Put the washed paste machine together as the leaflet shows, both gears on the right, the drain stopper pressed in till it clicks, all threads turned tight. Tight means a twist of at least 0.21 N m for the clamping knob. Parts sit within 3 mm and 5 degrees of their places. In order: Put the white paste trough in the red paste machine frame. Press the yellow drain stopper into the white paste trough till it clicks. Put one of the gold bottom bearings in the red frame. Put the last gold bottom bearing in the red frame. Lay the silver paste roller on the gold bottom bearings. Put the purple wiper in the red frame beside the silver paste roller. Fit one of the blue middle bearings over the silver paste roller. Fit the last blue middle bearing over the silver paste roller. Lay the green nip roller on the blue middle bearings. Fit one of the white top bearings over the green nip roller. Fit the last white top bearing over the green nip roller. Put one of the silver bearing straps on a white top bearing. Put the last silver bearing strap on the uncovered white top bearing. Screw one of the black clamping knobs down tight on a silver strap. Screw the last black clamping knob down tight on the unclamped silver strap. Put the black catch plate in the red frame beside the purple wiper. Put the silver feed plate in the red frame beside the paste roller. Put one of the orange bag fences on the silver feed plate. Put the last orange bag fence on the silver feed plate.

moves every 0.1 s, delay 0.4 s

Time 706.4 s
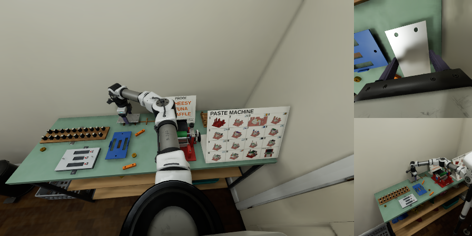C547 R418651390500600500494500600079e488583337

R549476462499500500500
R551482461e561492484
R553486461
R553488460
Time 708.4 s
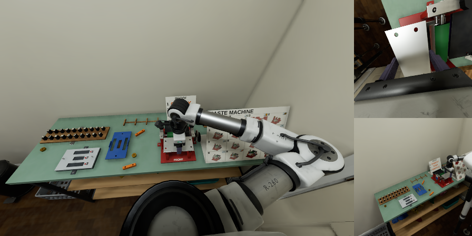C547 R502632325499600500493500600079e582571283

R500500500
hold
hold
R500499502
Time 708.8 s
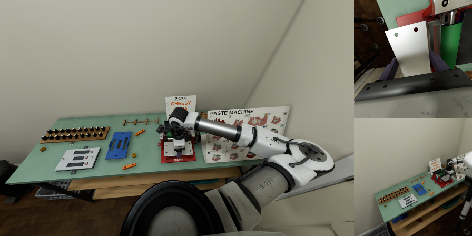C547 R502640325500600500493500600079e582577283

R500499504
R500499505
R500500504
R500502502500499500500
R500504501
R499505500
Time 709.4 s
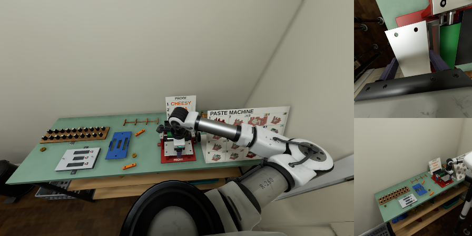C547 R502640326500600500493500600079e582577283

R499505500
R500505500
R500505500
R500505500
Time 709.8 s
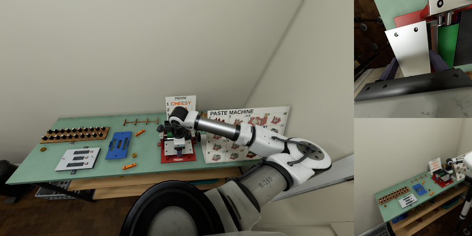C547 R503641327500600500492500600079e582577284

R500505500
R500505500
R500505500
R500505500
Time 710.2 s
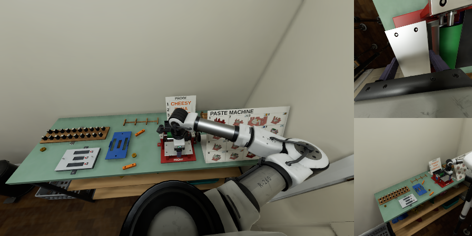C547 R502643327500600500492500600079e582578284

R500505500
R500503500
hold
hold
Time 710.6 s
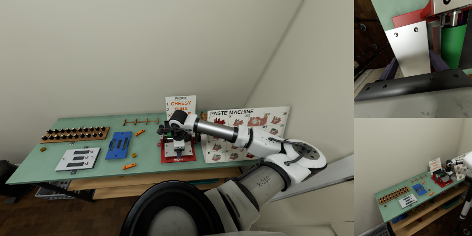C547 R502645327500600500492500600079e582579284

R500500500
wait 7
R500500500500500500510
hold
hold
hold
R500498500
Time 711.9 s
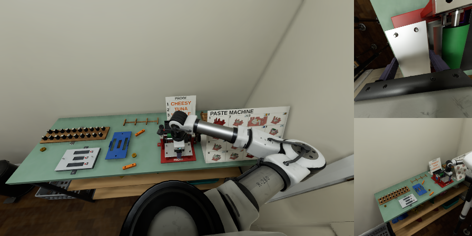C547 R502646327500600500492500600079e581579284

R499489500
R497478499
R490468497500499501500
R481463495500497501500
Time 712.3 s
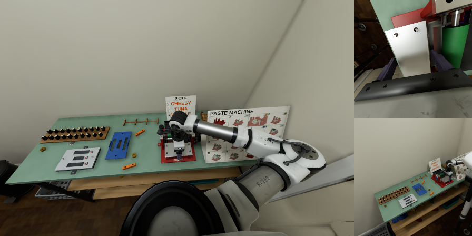C547 R502646327500600500492500600089e581579284

R466468492500496500500
R453478488499495499500
R444490486499494500500
R441498485500494500500
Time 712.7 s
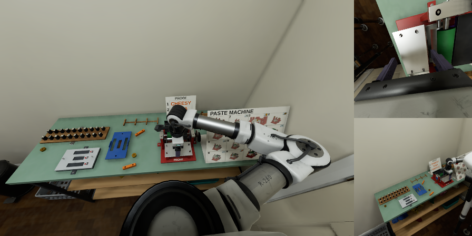C547 R500636326499600500491500600089e581575285

R441505485500494500500e452500553
R441510485500494500500e446503550
R441513485500494501500e440507545
R442516486500494501500
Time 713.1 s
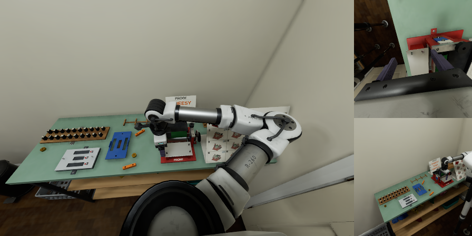C547 R480628322500600500484500599089e571569301

R446520486500495501500
R452525488500495500500
R464528491500496500500
R476529494
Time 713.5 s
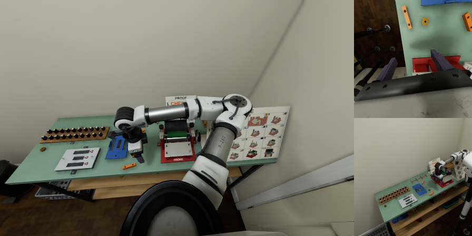C547 R456632315500600500475500597089e548569323

R488525497
R496519499
R500510500
hold
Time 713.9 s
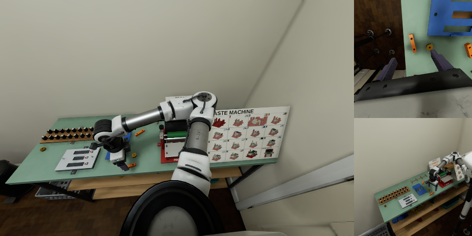C547 R438643311501600499469501595089e525574334

hold
hold
R501509501500499500460
R503519502501499500460
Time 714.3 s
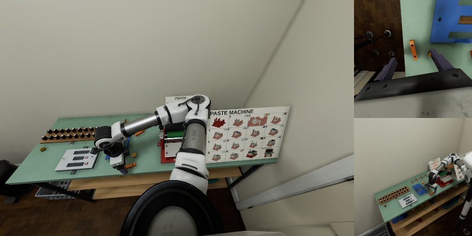C547 R436649310500600500469501595089e521578335

R502526502501500500460
R501527501
R500523500
R500517500500500500460
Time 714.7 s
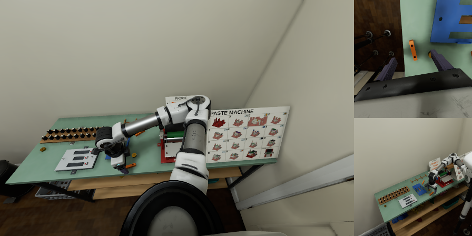C547 R436652311500600500468500595089e522578335

R500509500500500500460
hold
R500500500
R500500500
